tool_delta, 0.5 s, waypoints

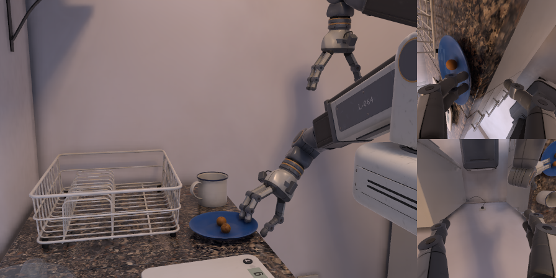R 355 43 1093, 0 100 0, -98 0 -22, 126, tips 0 -75 146, 12 74 147, -12 74 147. L 118 372 901, -57 74 -35, 62 67 40, 62, tips 0 40 146, 12 -40 147, -12 -40 147. Camera 372, 0 18 98, 100 0 0

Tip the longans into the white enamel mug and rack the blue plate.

R500500500 L500517481500500500499t500500500i500502500m500502500
